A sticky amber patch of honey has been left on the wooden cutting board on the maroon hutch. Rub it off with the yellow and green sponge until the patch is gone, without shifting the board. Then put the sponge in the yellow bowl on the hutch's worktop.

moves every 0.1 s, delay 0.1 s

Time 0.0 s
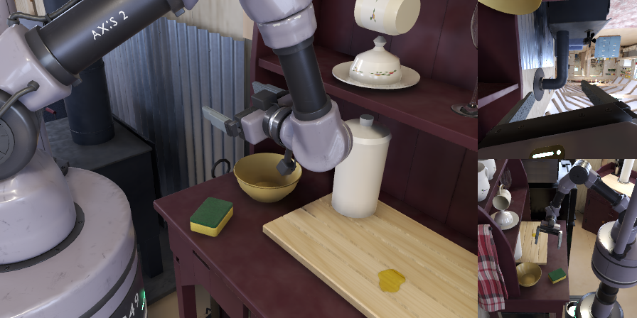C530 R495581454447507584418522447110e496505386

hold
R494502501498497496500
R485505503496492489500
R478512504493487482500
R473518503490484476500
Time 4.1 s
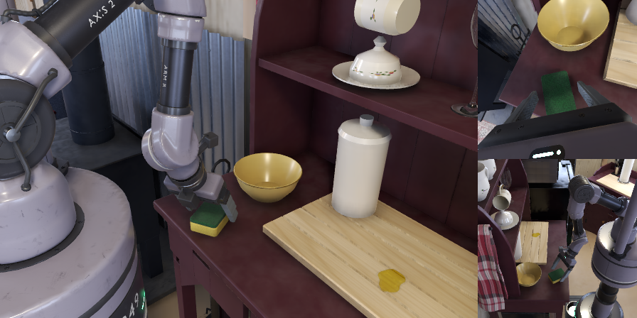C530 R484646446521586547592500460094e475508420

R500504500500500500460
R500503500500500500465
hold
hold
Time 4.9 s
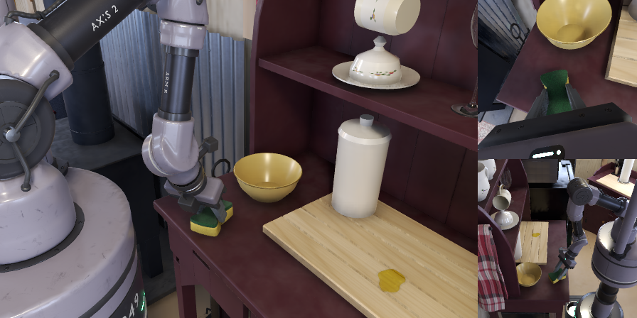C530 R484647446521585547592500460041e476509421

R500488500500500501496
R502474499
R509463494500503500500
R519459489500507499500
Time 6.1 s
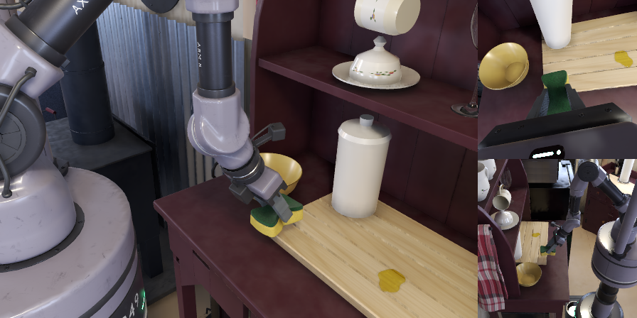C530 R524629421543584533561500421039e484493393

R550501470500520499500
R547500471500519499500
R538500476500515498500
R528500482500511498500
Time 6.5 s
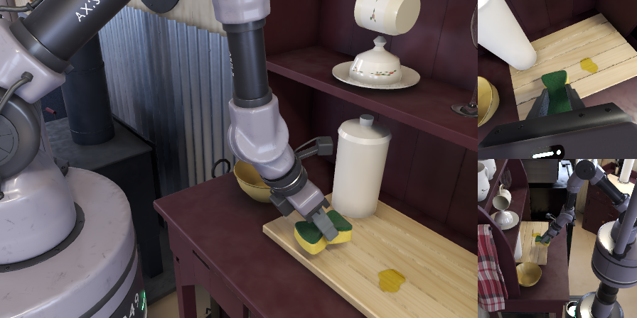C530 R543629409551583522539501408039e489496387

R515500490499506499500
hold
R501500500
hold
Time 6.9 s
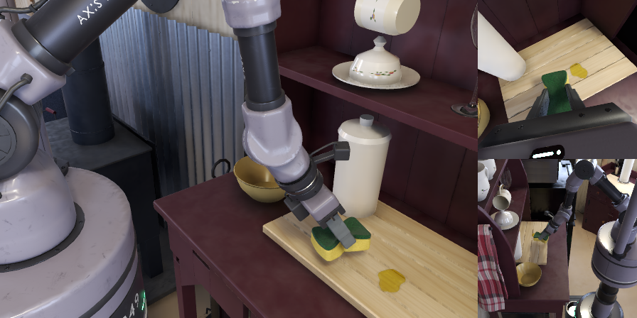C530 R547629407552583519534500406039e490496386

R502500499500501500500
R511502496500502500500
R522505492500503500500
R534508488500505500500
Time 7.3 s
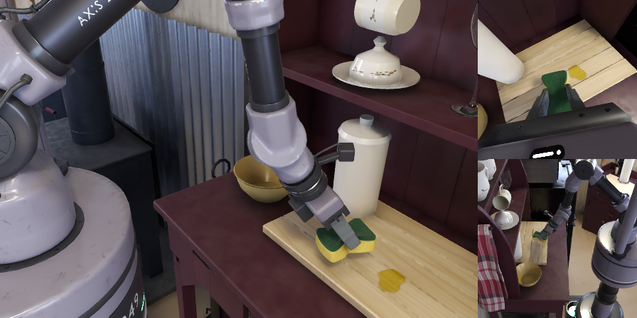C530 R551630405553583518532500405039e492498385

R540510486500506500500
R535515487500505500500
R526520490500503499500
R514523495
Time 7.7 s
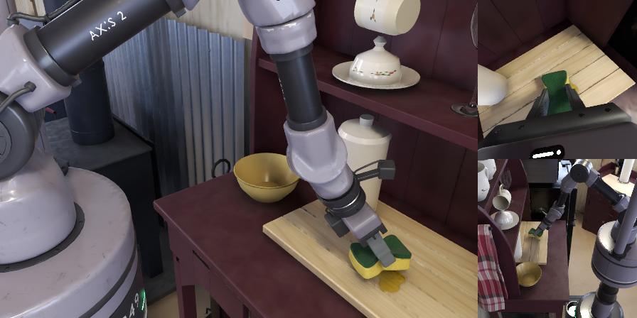C530 R566637399554583514525500403039e499507382

R505523499
R506514501
R507506502
R495505499
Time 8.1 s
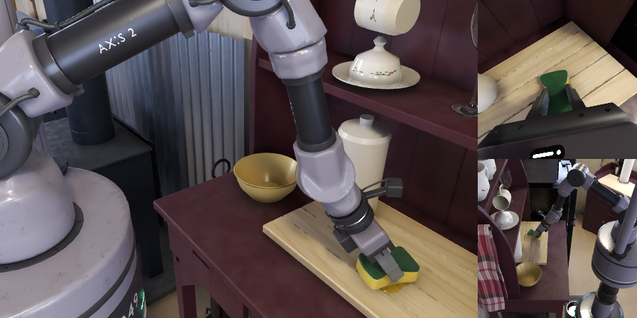C530 R569642399554583514525500403040e502513382

R485505497
R498504500
R514504504
R505504501
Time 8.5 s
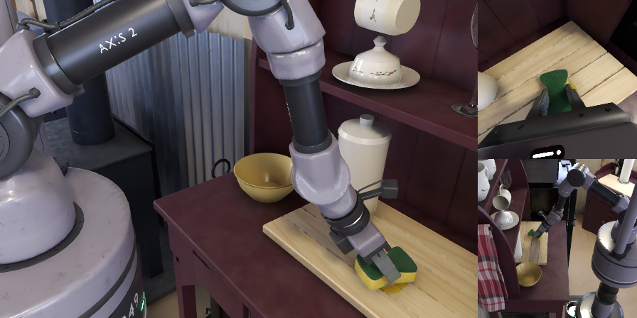C530 R569642399555582514525500403040e502513382

R488502497
R490491495500501501500
R501482495
R507487491500502500500
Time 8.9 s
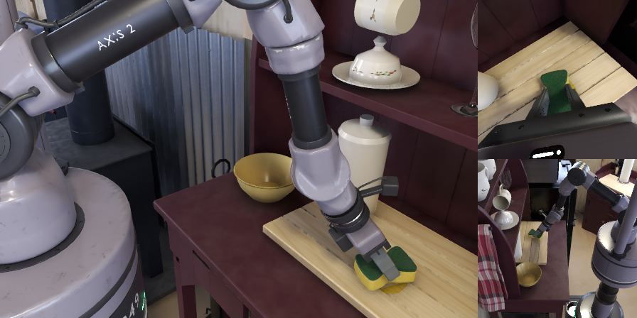C530 R567638398554583514524500403039e500508381

R506500488499503500500
R502512491
R501519497
R506513501
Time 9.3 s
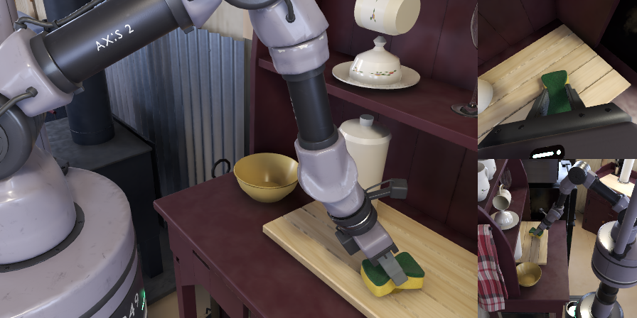C530 R569642394555583512522500402040e502511380

R508506502
R496504499
R485504497
R499504500
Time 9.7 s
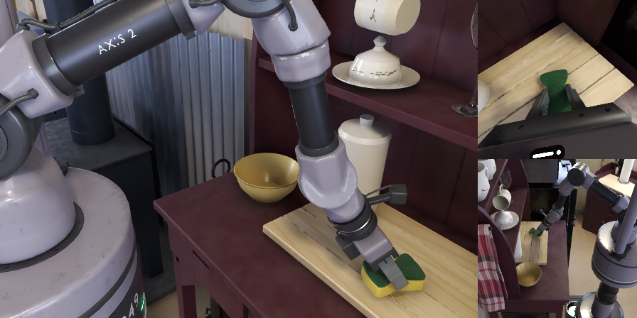C530 R567642394555582512522499402040e502512380

R515504504
R505503501
R489502497
R491491495500501500500
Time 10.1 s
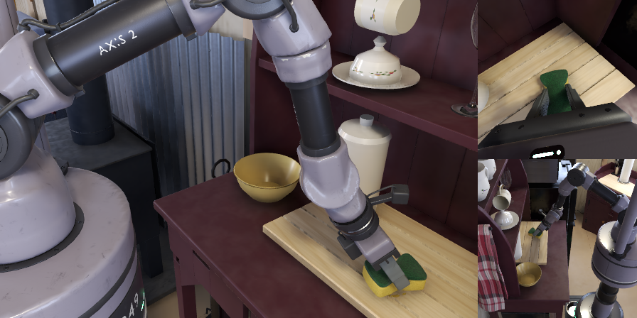C530 R568642394555583512522499402040e502512380

R501482495
R507487491500502501500
R506499486500503501500
R503512490
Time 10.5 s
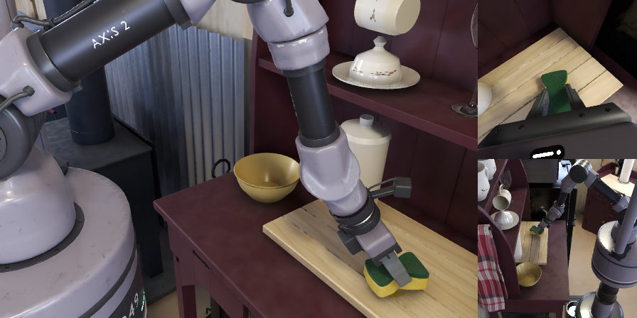C530 R569638390555583510519500402039e501508377

R502519496500501500500
R506513501
R508506502
R496504499
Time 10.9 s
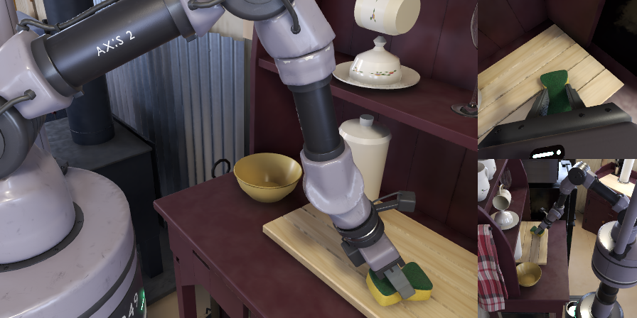C530 R571642389555583510518500402040e503513377

R485504497
R499504500
R515504504
R505503502
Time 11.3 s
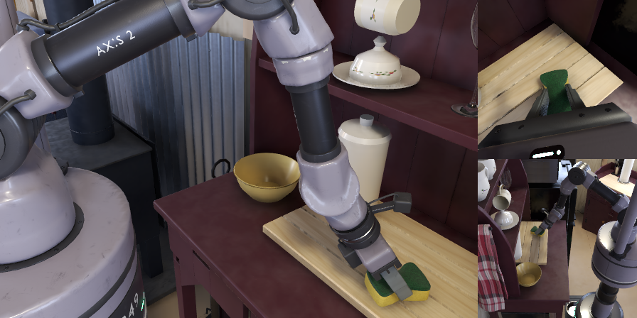C530 R571643389555583510518500402040e503513377

R490504499
R497504506500499500500
R511504516500498501500
R511504522500496501500
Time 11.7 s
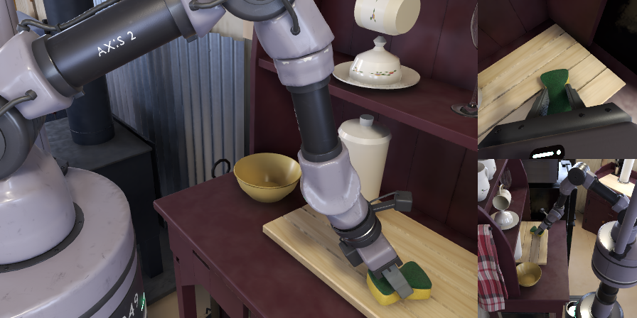C530 R571643391555583510519499402040e503513379

R502504523500495500500
R487504516501496500500
R475504507
R474504495501500501500
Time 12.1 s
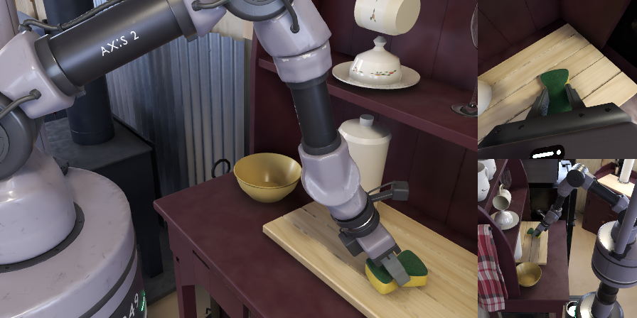C530 R568643397555582513524499403040e502512382

R480504484500502502500
R496504480500504502500
R513504483500504501500
R525504495
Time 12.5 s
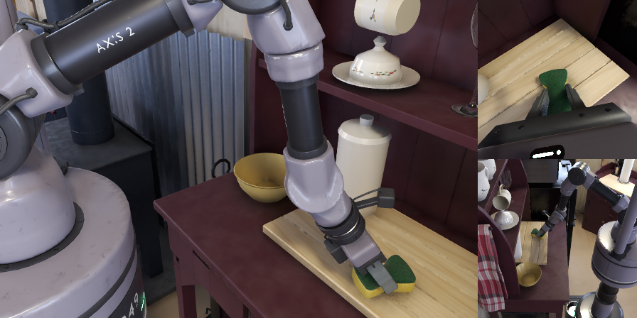C530 R566643391555583512520500402040e502512378

R529503507499500501500
R520503517499498500500
R505503522500496500500
R485503518500496500500
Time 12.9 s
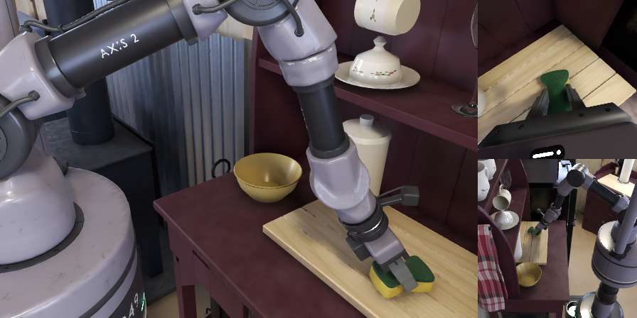C530 R573643396554583512522499402040e503514381

R472503508501497500500
R470504493501500500500
R477504481500503501500
R496504478500504502500
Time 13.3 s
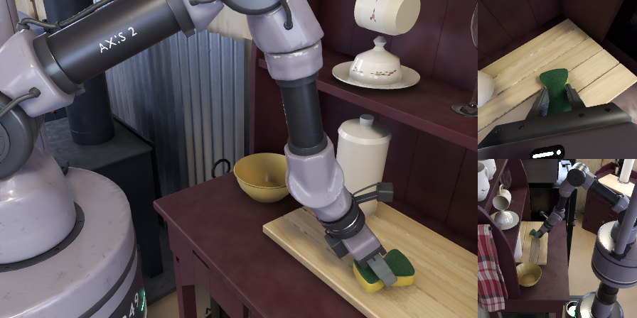C530 R563643395556582513522500403040e501511381

R515504481500504502500
R528503493
R533503507
R523503520499498500500
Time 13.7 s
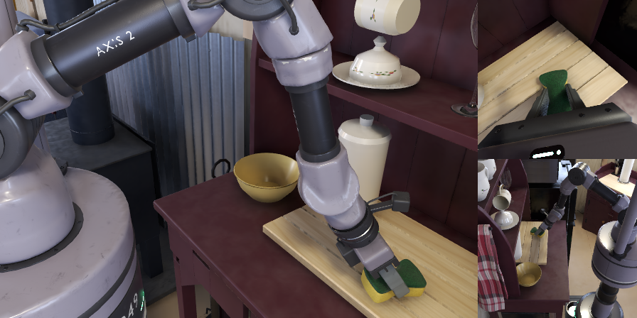C530 R572643392554583511519500402040e503514378

R506503526499495499500
R484503520500495499500
R470501511501497500500
R475489505501498501500
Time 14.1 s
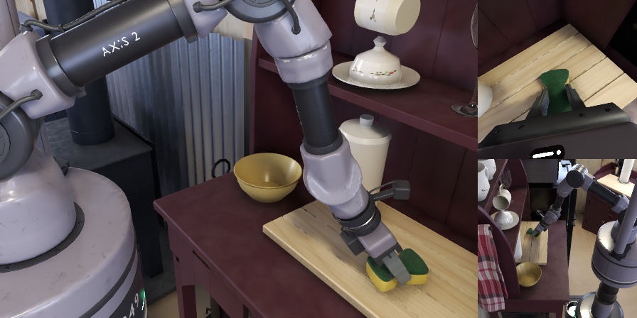C530 R568643399555582513524499403040e502512383

R485475504
R483468509500497501500
R474468516500494501500
R466473521500493501500
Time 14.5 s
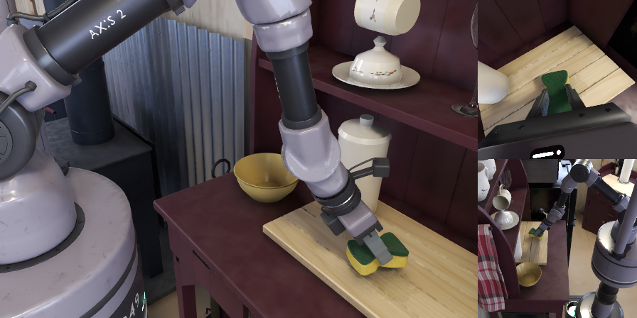C530 R559631403554583516529500404039e494500384

R464480522500493501500
R471486518500494501500
R479490513500496501500
R489495507
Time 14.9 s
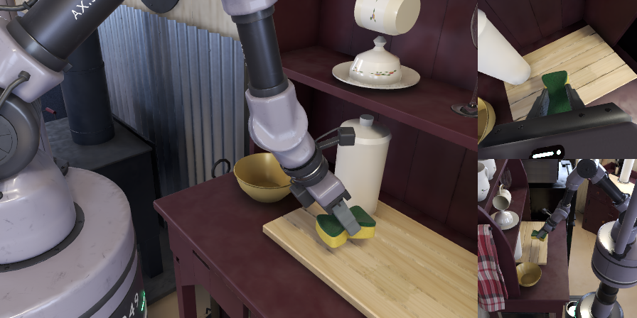C530 R547624411552583520537499407039e486492387

R496498503501499500500
hold
R500500500
R498500501
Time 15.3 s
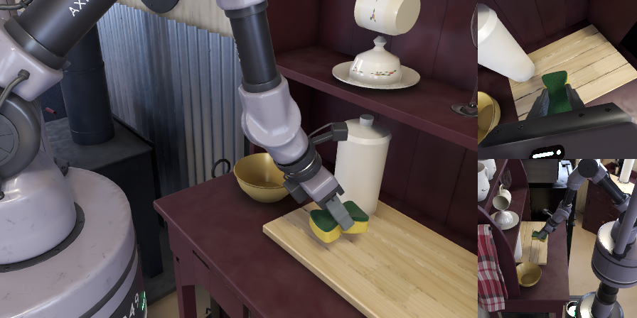C530 R546623412552583521537500407039e485492387

R490500508500498500500
R480500516500495500500
R471500526500493500500
R465500534501491500500
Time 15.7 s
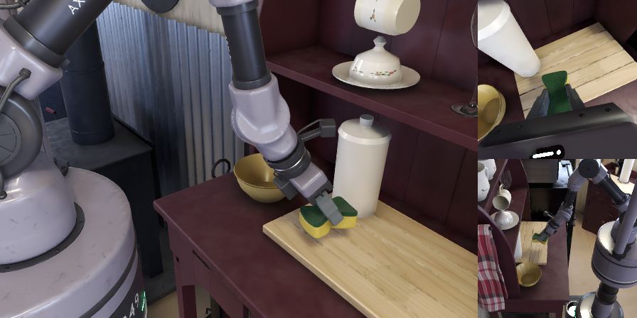C530 R538623418551583524543500410039e482491391

R465501540501490499500
R469501543501490499500
R473500547501490500500
R476500549501490500500
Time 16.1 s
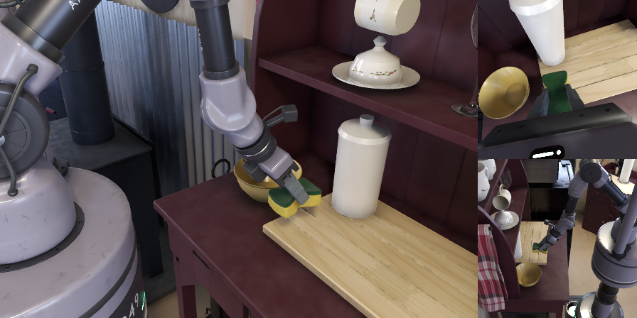C530 R525623437548582531555500417039e475491402

R480500550501490500500
R481500551501490500500
R482499551501491500500
R483499549501491500500
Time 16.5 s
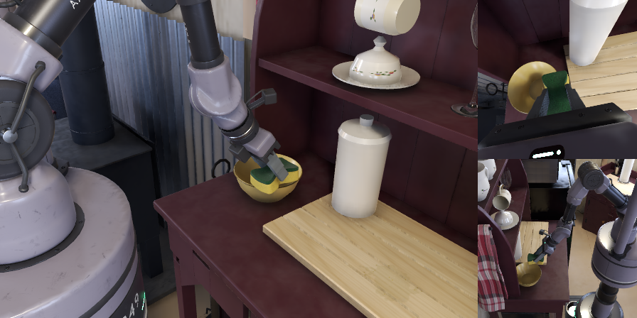C530 R517623459544581538566499425039e469493412

R486500539501492500500
R491500527501494500500
R496499515
R498499505
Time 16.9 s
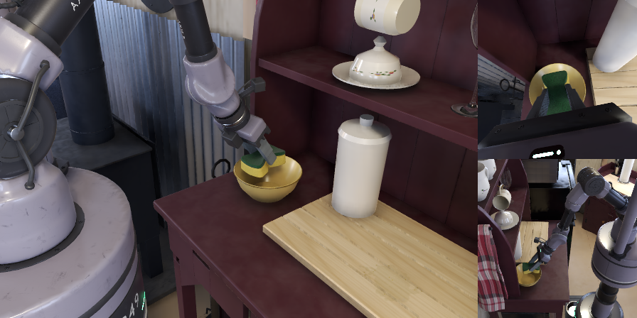C530 R513623471541581542572499431039e466495417

hold
hold
R503509505
R506518510
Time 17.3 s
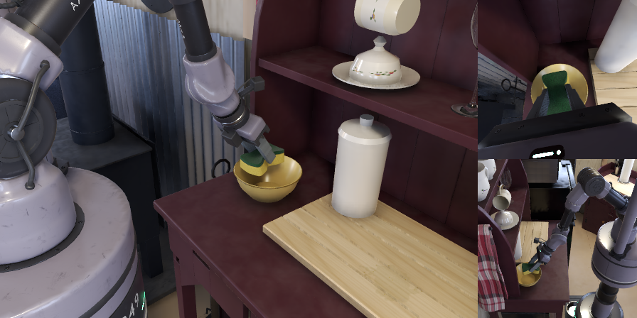C530 R513625472541581542572500431039e467497418

R507526511
R506529509
R504528506
R503525504
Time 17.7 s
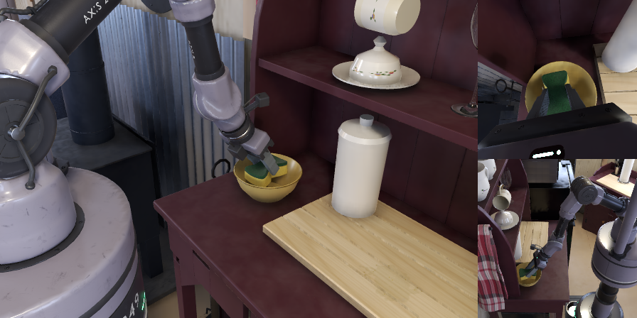C530 R516637476540581542572500431039e471507424

R501518502
R500511500501500500540
R500506499501500500540
R500503499500500500540
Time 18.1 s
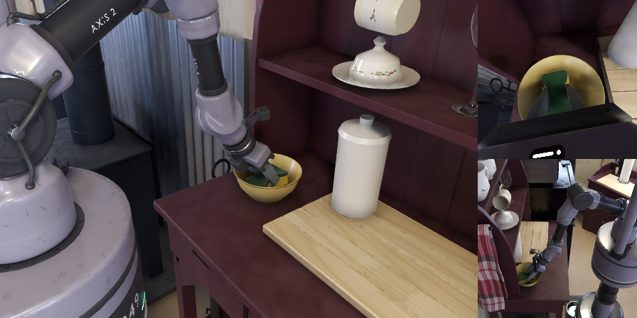C530 R517642477541581543572500431039e473512426

R500501500500500500540
R500500501500500500534
R500500500
hold
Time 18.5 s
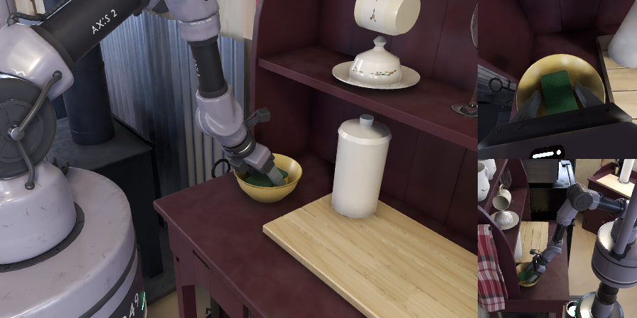C530 R517643477541581542572500431080e473512426

hold
hold
hold
R497491497
